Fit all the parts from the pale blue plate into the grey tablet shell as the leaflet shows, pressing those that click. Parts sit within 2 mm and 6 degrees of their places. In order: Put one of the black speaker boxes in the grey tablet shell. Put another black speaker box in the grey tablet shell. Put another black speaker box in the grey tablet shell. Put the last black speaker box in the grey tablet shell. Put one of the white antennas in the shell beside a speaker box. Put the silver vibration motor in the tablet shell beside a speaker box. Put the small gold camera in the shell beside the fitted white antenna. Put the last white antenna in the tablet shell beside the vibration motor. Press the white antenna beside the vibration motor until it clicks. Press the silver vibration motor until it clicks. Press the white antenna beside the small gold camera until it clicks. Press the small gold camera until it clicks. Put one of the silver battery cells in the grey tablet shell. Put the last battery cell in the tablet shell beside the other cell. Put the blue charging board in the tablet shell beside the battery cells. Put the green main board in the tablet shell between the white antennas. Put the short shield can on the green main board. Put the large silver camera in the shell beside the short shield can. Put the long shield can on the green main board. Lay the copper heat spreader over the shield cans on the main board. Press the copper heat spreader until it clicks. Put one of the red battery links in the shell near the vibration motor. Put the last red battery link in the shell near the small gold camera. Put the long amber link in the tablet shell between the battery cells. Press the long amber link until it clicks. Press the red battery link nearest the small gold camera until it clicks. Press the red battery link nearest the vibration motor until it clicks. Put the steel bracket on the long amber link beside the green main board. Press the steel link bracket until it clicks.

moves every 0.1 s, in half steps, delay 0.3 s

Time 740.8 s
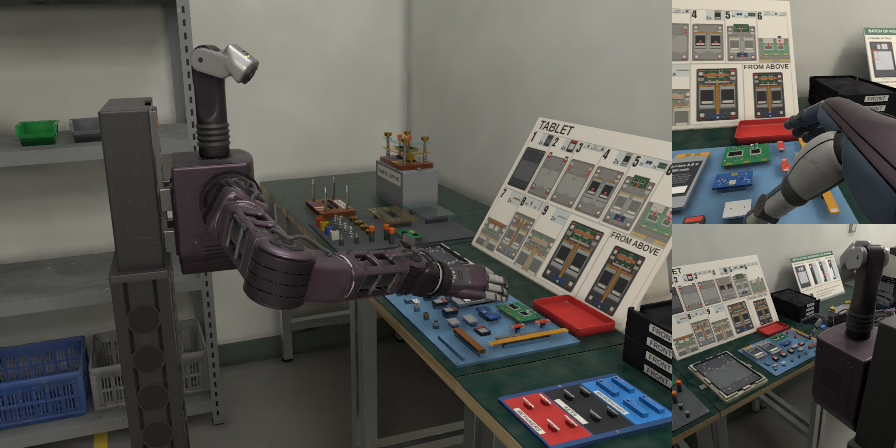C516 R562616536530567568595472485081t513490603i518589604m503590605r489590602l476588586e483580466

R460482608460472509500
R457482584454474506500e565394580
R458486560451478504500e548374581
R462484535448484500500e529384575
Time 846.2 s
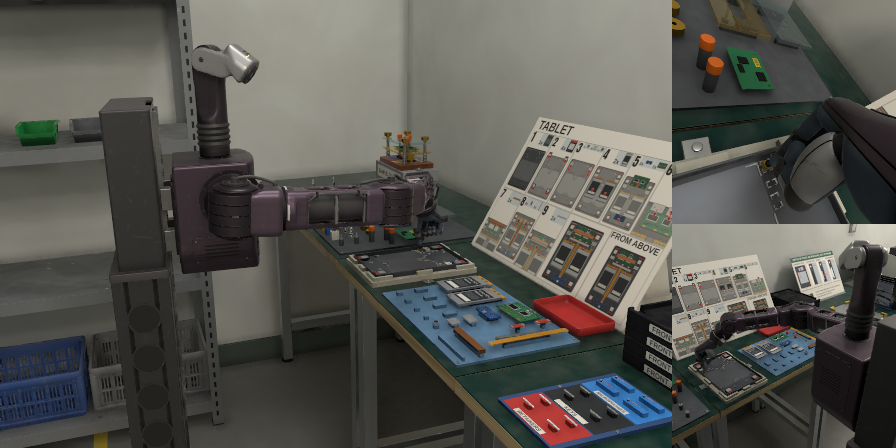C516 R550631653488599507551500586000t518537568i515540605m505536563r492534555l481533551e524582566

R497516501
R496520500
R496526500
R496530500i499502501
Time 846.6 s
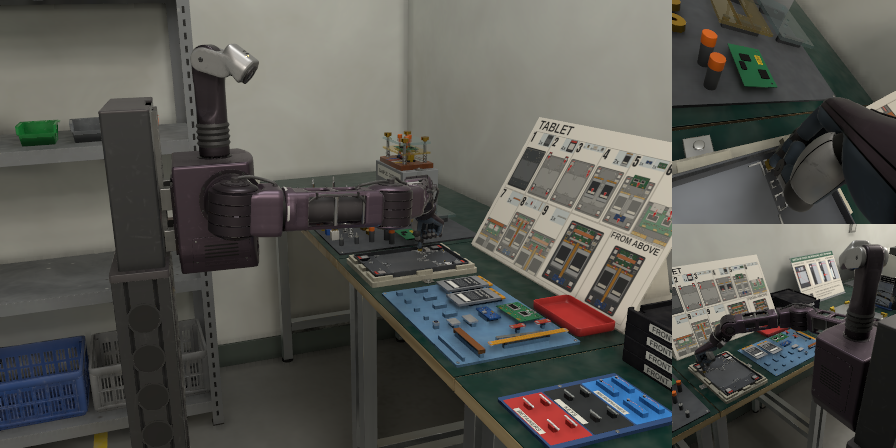C516 R550632654489599507551500586000t518537568i515539604m505536563r492534555l481533551e524583566

R494534499
R494534499496500503500i499504501
R494530499i499503501
R496518500i499505502
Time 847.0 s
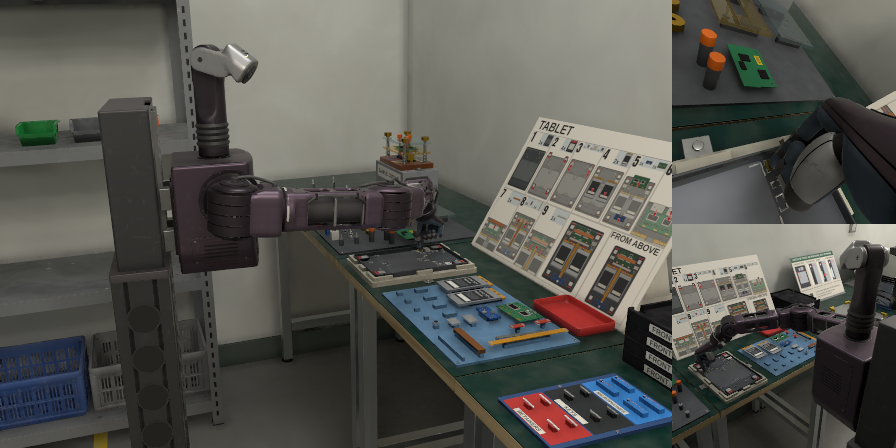C516 R550633654489599508551498586000t518537568i515538604m505536563r492534555l481533551e524583566

R496504498
R496490498
R498476499i499504501
R497464501i500501500
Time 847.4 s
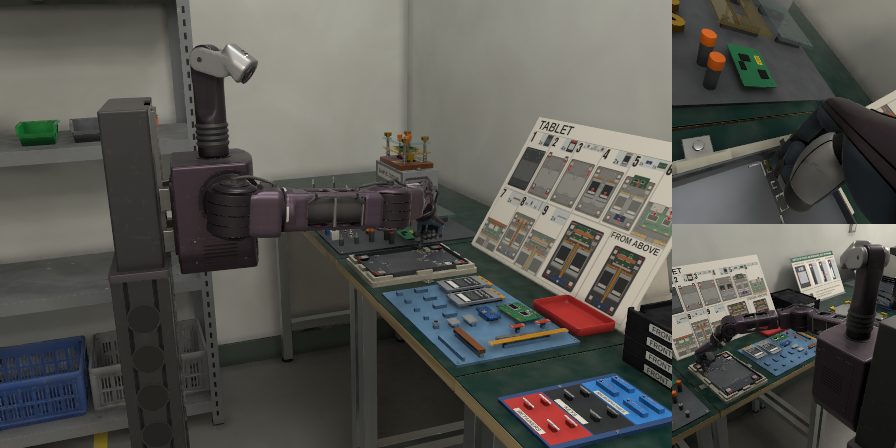C516 R550633654489599508552499586000t518537568i515538604m505536563r492534555l481533551e524583566

R497462501i500499500
R497474501i500497499
R498490499
Ri500499500
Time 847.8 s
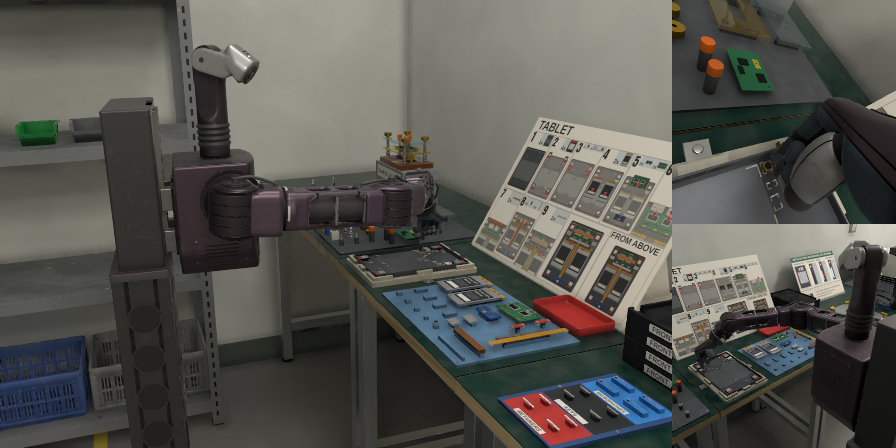C516 R549629653488599507551500586000t518537568i514542605m505536563r492534555l481533551e524581566

hold
hold
Rt500500502i500502501
Rt499499514i499514503m500501509
Rt497484532i501528504m499509527
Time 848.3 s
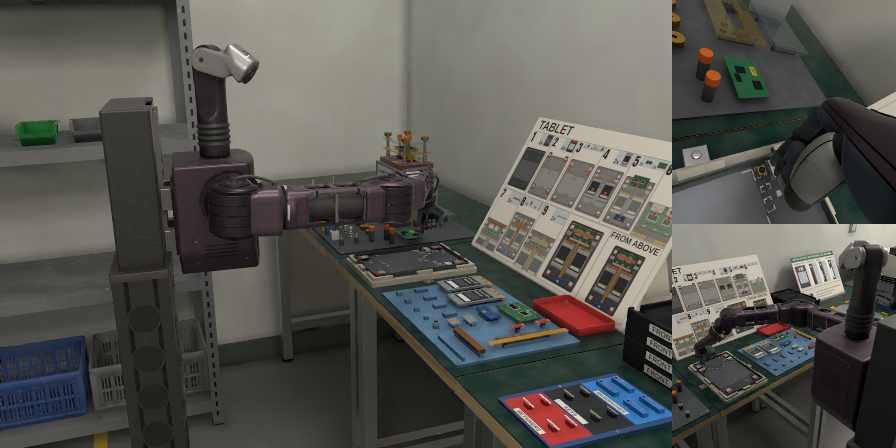C516 R549626653488599507551500586000t518537568i514541605m505536563r492534555l481533551e524580566

Rt496465534i502541500m499534539
Rt496456520i504535497m500550531l501500499
Rt498469505i505523496m501539514
Rt499483498m502524502
Rm501509499
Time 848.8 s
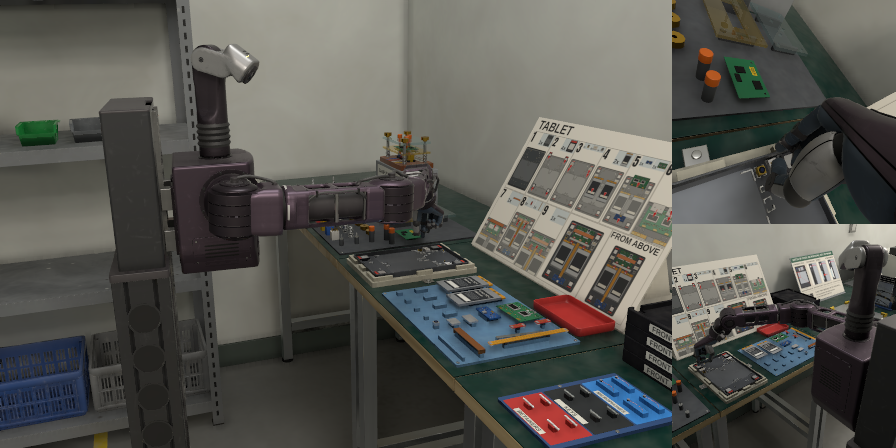C516 R549626653488599507551500586021t515523599i515567609m504546591r492534555l481533551e524580566

hold
hold
R503500481501494498500t500510501i500493501m500490500e508492480
R510500458499486497500m500495500e514498460
